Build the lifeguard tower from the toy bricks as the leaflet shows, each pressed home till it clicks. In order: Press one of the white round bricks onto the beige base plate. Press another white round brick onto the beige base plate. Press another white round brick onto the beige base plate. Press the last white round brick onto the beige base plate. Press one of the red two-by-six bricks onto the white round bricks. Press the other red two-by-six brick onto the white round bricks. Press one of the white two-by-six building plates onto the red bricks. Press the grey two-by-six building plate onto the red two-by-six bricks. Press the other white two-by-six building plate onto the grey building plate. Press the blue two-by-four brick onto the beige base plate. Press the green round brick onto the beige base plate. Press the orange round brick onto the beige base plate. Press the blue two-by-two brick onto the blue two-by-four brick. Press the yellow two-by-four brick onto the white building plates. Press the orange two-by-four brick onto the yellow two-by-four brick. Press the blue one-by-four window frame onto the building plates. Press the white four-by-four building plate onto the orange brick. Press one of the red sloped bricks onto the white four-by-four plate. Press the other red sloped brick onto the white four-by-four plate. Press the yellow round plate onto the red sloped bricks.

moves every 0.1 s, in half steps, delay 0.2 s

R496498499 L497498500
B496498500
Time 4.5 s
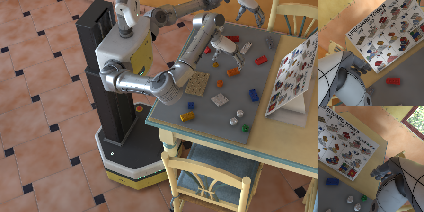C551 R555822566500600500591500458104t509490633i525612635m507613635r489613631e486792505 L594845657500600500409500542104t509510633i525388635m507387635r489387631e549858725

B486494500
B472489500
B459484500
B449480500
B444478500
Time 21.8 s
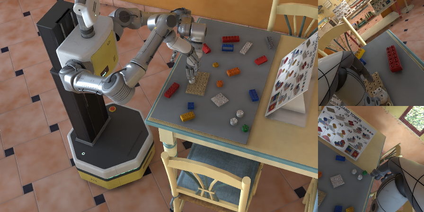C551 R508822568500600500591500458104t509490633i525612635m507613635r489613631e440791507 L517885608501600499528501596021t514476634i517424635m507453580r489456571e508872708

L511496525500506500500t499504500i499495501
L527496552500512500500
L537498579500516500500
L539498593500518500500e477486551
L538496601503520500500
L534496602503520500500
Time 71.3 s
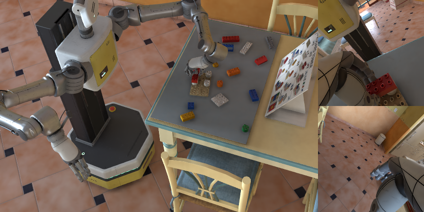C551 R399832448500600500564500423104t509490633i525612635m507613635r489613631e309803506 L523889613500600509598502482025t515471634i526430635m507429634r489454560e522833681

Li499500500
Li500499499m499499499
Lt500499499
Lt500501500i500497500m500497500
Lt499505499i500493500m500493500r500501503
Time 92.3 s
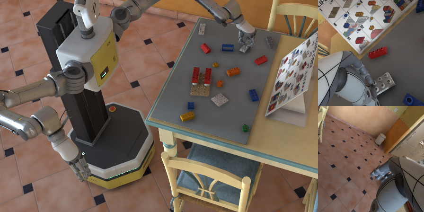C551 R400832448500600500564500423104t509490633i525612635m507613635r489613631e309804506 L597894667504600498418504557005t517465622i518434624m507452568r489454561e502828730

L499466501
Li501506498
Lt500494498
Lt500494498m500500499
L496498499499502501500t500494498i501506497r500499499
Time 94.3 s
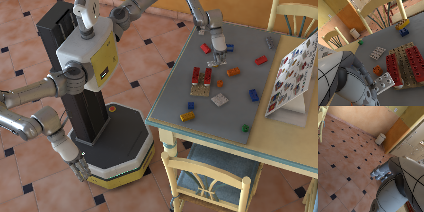C551 R400832448500600500564500423104t509490633i525612635m507613635r489613631e310805506 L549881623502600495482505598005t517465622i518434624m507452568r489453561e504822726

L435500440499532501500t501490496
L451502456499522501500t501490496
L466506472499514501500t501490496
L483506489500508500500t501490497
Lt501490497
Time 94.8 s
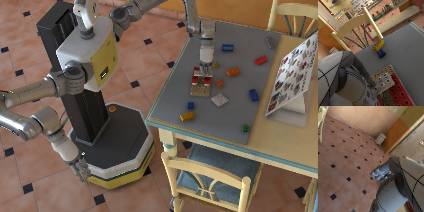C551 R400832448500600500564500423104t509490633i525612635m507613635r489613631e309804506 L531881606500600495511505599005t517465622i518434624m507452568r489453561e510823716

L499498501t501490497
L499498501497500500500t501490496
Lt501490496
Lt501490496
L500500503t501490496
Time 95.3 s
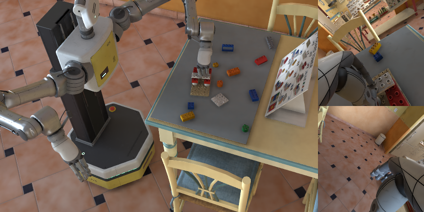C551 R400832448500600500564500423104t509490633i525612635m507613635r489613631e309804506 L529882604500600494515506599005t517465622i518434624m507452568r489453561e511824715

L501508504t501490496
L501516504501500499500t501490497
L501516504t501490497
L500510503t501490497
L499508501t501490496
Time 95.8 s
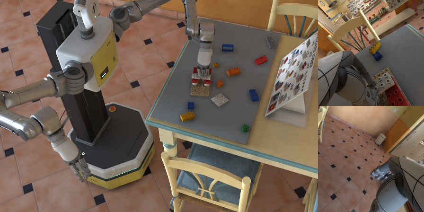C551 R400832448500600500564500423104t509490633i525612635m507613635r489613631e309804506 L530884604500600494515506599005t517465622i518434624m507452568r489453561e511825715

L499508501t501490496
Lt501490496
Lt501490497
Lt501490497
Lt501490497
Lt501488496i502512494
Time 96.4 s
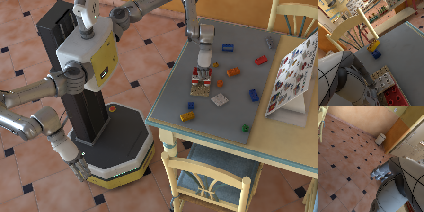C551 R400832448500600500564500423104t509490633i525612635m507613635r489613631e309804506 L530886604500600495515505599005t517465622i518434624m507452568r489453561e511826715

L500504503t501483493i503517491
L500510503t501482493
L500514503t502482493i504518491
L500518503t502482493
L500522503t501482494
L499524504t501483494
L499524504t502483495i500519490
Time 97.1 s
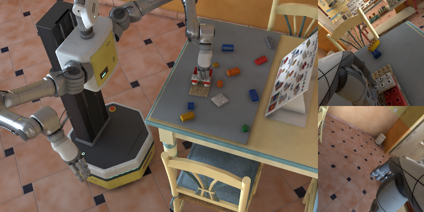C551 R399832448500600500564500423104t509490633i525612635m507613635r489613631e310804506 L530887604501600494514506599005t517464621i522434624m507452568r489453561e511827715

Lt502483495
Lt502482495
Lt501485496i500515494
L500516506t501488498i500511496
L500506506t501492499i500507498m500500502r500501501
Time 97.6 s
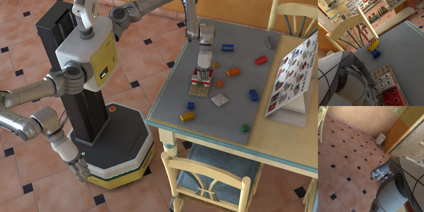C551 R399832448500600500564500423104t509490633i525612635m507613635r489613631e310804506 L530888604500600494515506599004t517464621i520435623m507452568r489453561e512827714

L499496504t500493499i501506498r500501502
L499496504t500496500i500503499m500501504r500502504
Lt499501500i499498500m500501507r500502507
Lt499505500i499494500m500502508r500503508
Lt499506500i499493500m500502505r500501506
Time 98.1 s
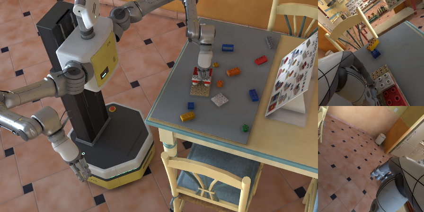C551 R400832448500600500564500423104t509490633i525612635m507613635r489613631e310805506 L530887604500600495515505599004t517464622i519435623m507453571r489455564e512827714

Lt499507501i499493501m500501503
Li499498501m500499502
Lm500498502r500500501
L499496501i500501500
L499486501
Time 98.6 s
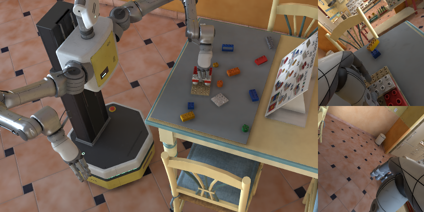C551 R400832448500600500564500423104t509490633i525612635m507613635r489613631e309804506 L530887604500600495515505599013t516470622i518428624m507454579r489457571e511827715

L499474501m500500501
L500458503
L500452503t500499500e496476501
L499466501
L499486501
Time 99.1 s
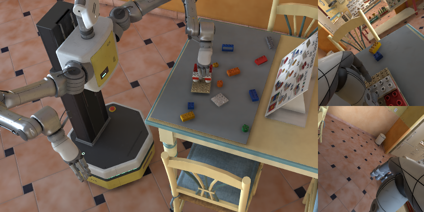C551 R400832448500600500564500423104t509490633i525612635m507613635r489613631e309804506 L530881604500600494515505599014t516471623i518429624m507453580r489457572e511825715

Lt500499500
Lt500499500
Lt500498500
L497498503t500497500i500502500
L493508504499504501500t500497499i500502499
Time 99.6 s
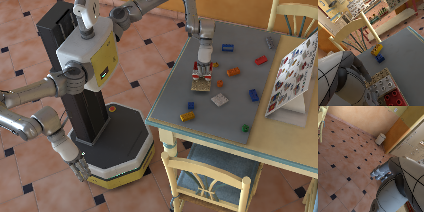C551 R400832448500600500564500423104t509490633i525612635m507613635r489613631e309804506 L530878604500600495515505599013t516470623i518429624m507453580r489457572e511823715

L489518506497508503500t501494498i501506498m500500498r500500498
L486524506497510503500t501491497i502509497m500500496r500500497
L484526504499512504500t501490497i502510497r500500497
L483524503499512504500t500502501i500498502m500500502r500500501
L487520501499510504500m500500502
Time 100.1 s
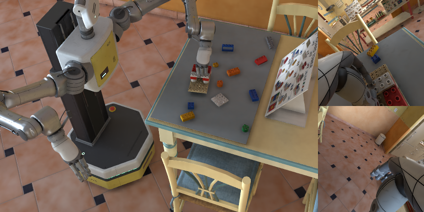C551 R400832448500600500564500423104t509490633i525612635m507613635r489613631e309805506 L528882605498600493520507598005t517465622i519434622m507453577r489457569e511825715

L493512501499506501500i499497501m500500502
L497508503500504500500t500502500i499499500m500500501r500500501
L499504501510502496500
L499502501521500493500
L497498497528500492500
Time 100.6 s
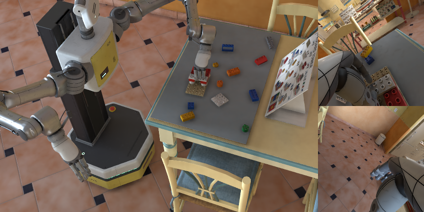C551 R400832448500600500564500423104t509490633i525612635m507613635r489613631e309804506 L526887605496600493527508596008t517467623i518432624m507453579r489457571e512828715

L497496497528500492500e516474456
L497494497527500490500t500499500
L497494500527500490500
hold
L500498503506500497500t500499500
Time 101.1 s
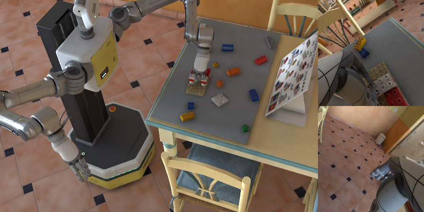C551 R400832448500600500564500423104t509490633i525612635m507613635r489613631e309804506 L526887605503598517526483595009t517467622i518432624m507453580r489457571e515823706

L500498503
hold
hold
L499492501
L497486503t500502500i500499500
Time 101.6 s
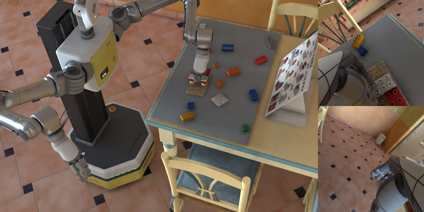C551 R400832448500600500564500423104t509490633i525612635m507613635r489613631e309804506 L526886605505597522526477594008t517467622i518432624m507453580r489457571e516821702

L500480506490502501500t500503500i500498500
L500476508479502504500
L501474510473502507500
L501474510473502507500
L501478507473500507500
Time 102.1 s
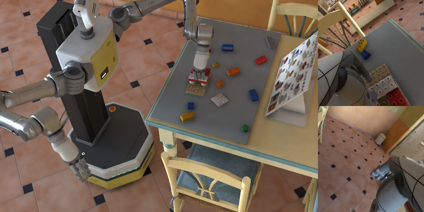C551 R400832448500600500564500423104t509490633i525612635m507613635r489613631e309804506 L526882605504599513527487595011t516469622i518430624m507453580r489457571e515821706

L500482506477500506500
L500490506486500503500
hold
hold
hold
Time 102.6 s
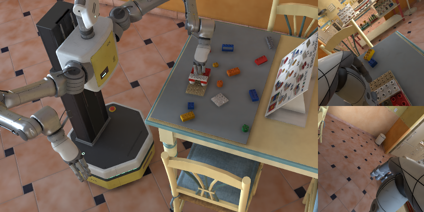C551 R400832448500600500564500423104t509490633i525612635m507613635r489613631e309804506 L526878606500600495528505596011t516469622i518430624m507453580r489457571e511823715

L524502518499488501500t500499500e493492510
L549504535499474501500
L565504548500466500500
L569504550500464500500
L572504550500462500500
